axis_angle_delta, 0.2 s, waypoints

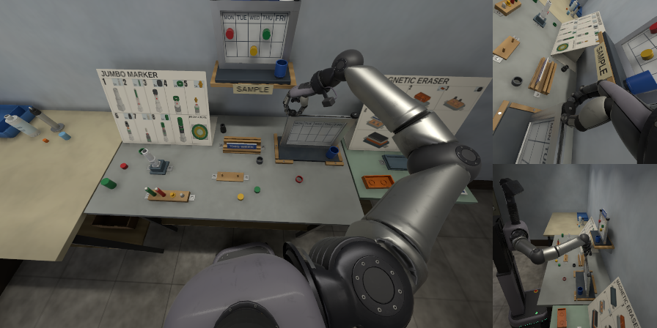R 535 -273 1007, -1 -1 -100, 66 75 -2, 19, tips 12 23 104, 20 55 105, 6 54 105, -8 34 49. Base. Head -12 59. Camera 117 -16 1413, 51 -10 -86, -20 -98 0

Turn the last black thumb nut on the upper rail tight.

position: 0.0 0.1 0.1; rotation: 0.01 -0.02 -1.00 35.0; gripper: 0.4; thumb: 0.2 1.4 -0.4; index: -0.1 -0.7 -0.2; middle: -0.1 -0.8 -0.3; ring: 0.0 0.1 -0.1
base: 0.0 0.0 0.0
